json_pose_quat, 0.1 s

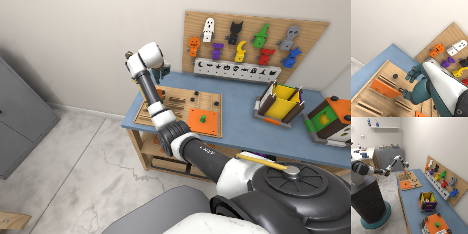R 656 -268 193, 5 -3 -100, 77 -64 6, 26, tips 15 26 124, 24 68 125, 6 67 125, -9 40 66, -21 39 59. Base. Head -29 49. Camera 79 -40 642, 55 -31 -77, -48 -88 2
{"arm": {"position": [0.656, -0.268, 0.193], "rotation": [0.023, 0.905, 0.424, 0.018], "gripper": 0.026, "thumb": [0.015, 0.026, 0.124], "index": [0.024, 0.068, 0.125], "middle": [0.006, 0.067, 0.125], "ring": [-0.009, 0.040, 0.066], "little": [-0.021, 0.039, 0.059]}, "base": [0.000, 0.000, 0.000], "head": [-0.499, 0.851]}

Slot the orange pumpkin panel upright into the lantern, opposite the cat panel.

{"arm": {"position": [0.670, -0.235, 0.185], "rotation": [0.022, 0.903, 0.428, 0.018], "thumb": [0.015, 0.025, 0.124], "ring": [-0.010, 0.040, 0.066], "little": [-0.021, 0.038, 0.059]}, "head": [-0.500, 0.848]}
